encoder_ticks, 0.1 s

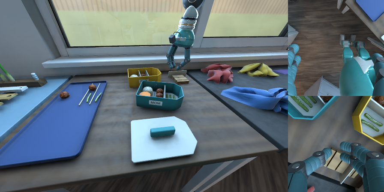R joints 47 102 -56 104 97 -63 21, 381 -501 112, 7 1 -100, 99 -8 7, 14, tips 0 -16 146, 12 15 147, -12 14 147. L joints 127 88 -74 121 -50 104 -24, 298 239 424, 0 0 -100, 0 -100 0, 126, tips 0 75 145, 12 -74 147, -12 -74 147. Torso joints 476. Base. Head -46 36. Camera 169 -63 265, 57 -58 -58, -72 -70 0
2582,3207,1411,3232,3154,1328,2292,14,0,-16,146,12,15,147,-12,14,147,3490,3050,1208,3427,1482,3230,1777,126,0,75,145,12,-74,147,-12,-74,147,476,0,0,2048,1527,2453

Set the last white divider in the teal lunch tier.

2610,3183,1394,3091,3186,1285,2345,14,0,-16,146,12,15,147,-12,14,147,3481,3048,1211,3426,1480,3229,1777,126,0,75,145,12,-74,147,-12,-74,147,477,0,0,2048,1527,2453
